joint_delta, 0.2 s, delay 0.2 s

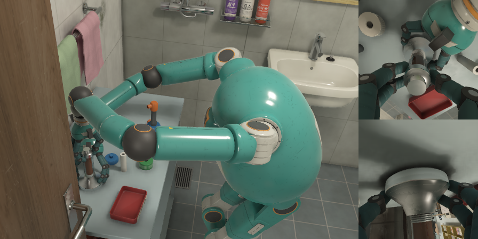R joints 88 34 -67 64 111 -51 -143, 586 66 781, -2 71 -70, -99 5 8, 73, tips 0 -48 145, 12 47 146, -12 36 146. L joints 117 42 -86 74 -79 84 -87, 584 67 904, 0 -1 -100, -80 -60 0, 26, tips 0 22 145, 12 -21 146, -12 -21 146. Torso joints 409. Base. Camera 361 991 1766, -7 -79 -60, -100 4 6

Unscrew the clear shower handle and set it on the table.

R500501496505494505504485t500537493i500470496m500470492 L516499475494524490991485t500469484i500524490m500523491 B500500500
